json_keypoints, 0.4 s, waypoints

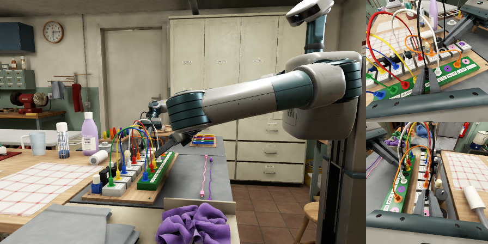R 771 -143 92, 5 77 -63, 100 -7 -1, 12. L 656 -10 91, 75 -18 -64, -24 -97 0, 12. Base. Camera 405 964 387, 14 -98 -16, -99 -15 0
{"right": {"points": [765.4, -235.9, 167.7, 755.2, -141.9, 92.1, 787.0, -144.1, 91.8]}, "left": {"points": [566.5, 12.3, 167.5, 652.6, -25.2, 91.0, 660.2, 5.7, 91.1]}, "base": [0.0, 0.0, 0.000]}

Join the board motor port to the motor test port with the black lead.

{"right": {"points": [764.4, -235.5, 156.0, 760.7, -141.6, 80.7, 780.7, -143.0, 80.7]}, "left": {"points": [566.1, 13.5, 154.6, 654.1, -18.4, 78.9, 658.9, 1.1, 79.0]}}
